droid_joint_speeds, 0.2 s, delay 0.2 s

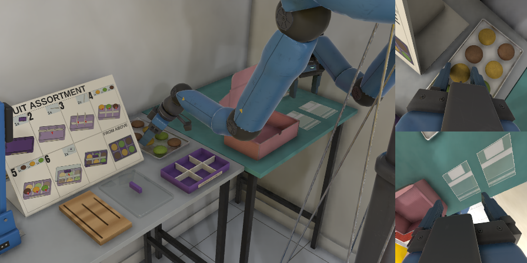R joints 3 21 92 0 -112 -3, 579 -239 127, 0 0 -100, 0 -100 0, 94. L joints 7 20 70 -26 -64 49, 657 373 33, 37 44 -82, 76 -64 0, 49. Torso joints 728. Base. Camera -625 843 849, 77 -40 -50, -45 -89 3

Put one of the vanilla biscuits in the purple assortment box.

[0.00, 0.00, 0.00, 0.00, 0.00, 0.00, 0.00, -0.01, -0.48, 0.82, -0.04, -0.41, 0.06, 0.51, 0.000, 0.000, 0.000, 0.00]
